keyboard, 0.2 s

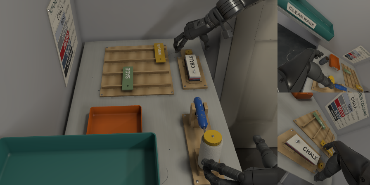R 186 648 1000, -1 95 30, -100 -1 -2, 96, tips 15 -12 123, 24 106 124, 6 105 126, -10 40 66, -21 39 60. L 171 488 373, -30 33 89, 91 -19 38, 96, tips 15 12 123, 21 -106 124, 4 -106 125, -13 -107 122, -28 -104 102. Base. Camera 721, -2 66 75, 100 3 0

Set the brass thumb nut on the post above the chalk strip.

R> f2 w11 k4 x17 thumb 0 14 2 index 0 -10 1 middle 0 -9 0
